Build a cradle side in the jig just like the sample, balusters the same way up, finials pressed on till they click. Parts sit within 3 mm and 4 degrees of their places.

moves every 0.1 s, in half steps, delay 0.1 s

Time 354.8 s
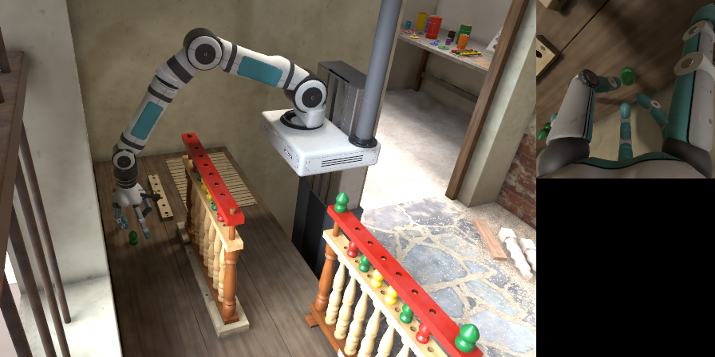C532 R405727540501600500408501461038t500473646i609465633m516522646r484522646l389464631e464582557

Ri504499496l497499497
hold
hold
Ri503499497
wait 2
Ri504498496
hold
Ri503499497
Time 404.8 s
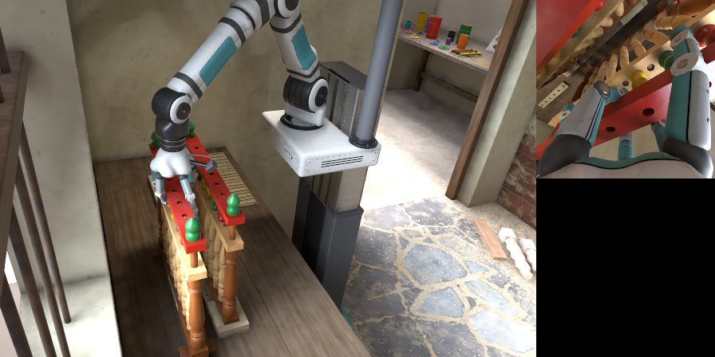C532 R455655474498600499407497462002t500495642i591468644m506509644r494509644l408467644e513541543

hold
hold
hold
hold
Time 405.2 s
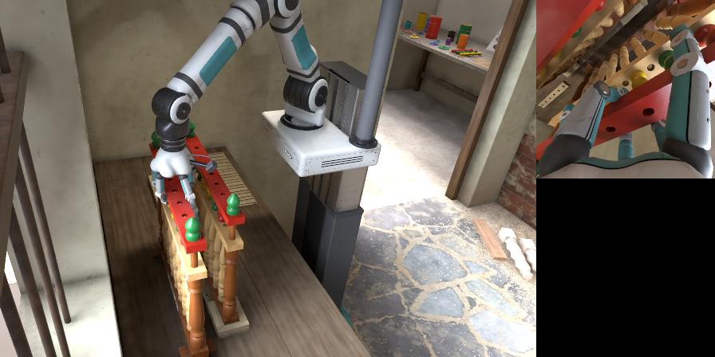C532 R455655474498600499407498462002t500495642i591468644m506509644r494509644l408467644e513541543

hold
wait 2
R503486504
R505486504
hold
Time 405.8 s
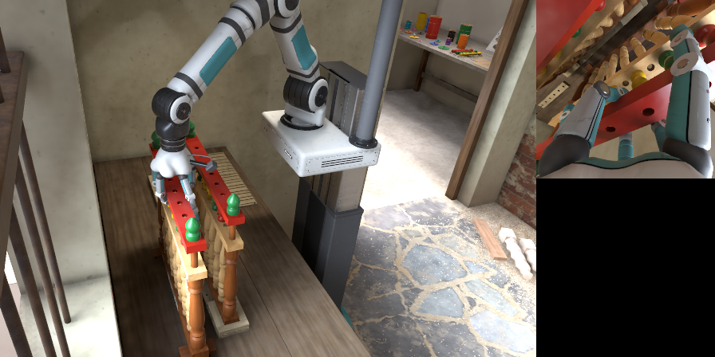C532 R455655474498600499407498463002t500495642i591468644m506509644r494509644l408467644e513541543

hold
hold
R501490503
R501492503499498502500
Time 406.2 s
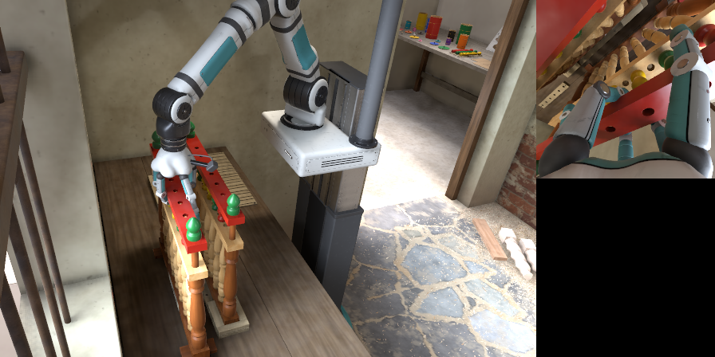C532 R456655474498600499407498462002t500495642i591468644m506509644r494509644l408467644e513540543

R501496503
R501500503
R501504503499500502500
R502504501
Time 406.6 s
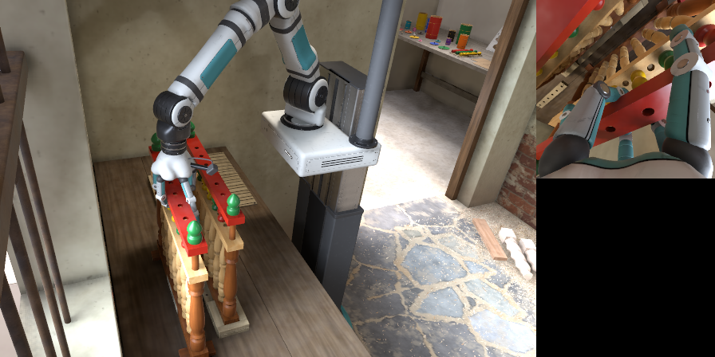C532 R455658474497600499408497462002t500495642i591468644m506509644r494509644l408467644e513541543

R502502501
R501500503
R501498503
R503494504
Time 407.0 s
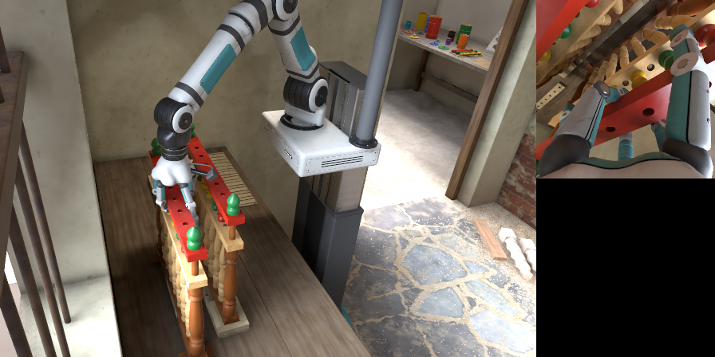C532 R455661474496600498408496462002t500495642i591468644m506509644r494509644l408467644e512542541

R503492504
R503492504500498500500
hold
hold
